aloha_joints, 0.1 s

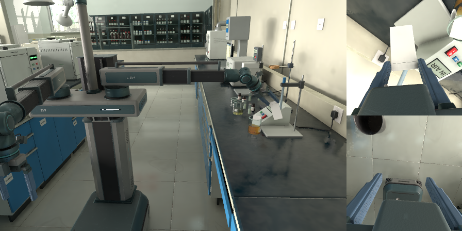R joints -17 137 163 0 -90 17, 719 38 977, 0 0 -100, 0 -100 0, 80. L joints 87 121 151 -23 -46 -113, 37 1012 1057, -23 71 -66, -65 -62 -44, 49. Torso joints 727. Camera 1281 556 1446, -94 -6 -35, -6 100 -3
[1.510, 0.121, 0.151, -0.393, -0.799, -1.974, 0.61, -0.299, 0.137, 0.163, 0.000, -1.572, 0.299, 1.00, 0.727]

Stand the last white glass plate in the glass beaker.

[1.499, 0.108, 0.138, -0.539, -0.789, -2.059, 0.50, -0.299, 0.137, 0.163, 0.000, -1.572, 0.299, 1.00, 0.727]
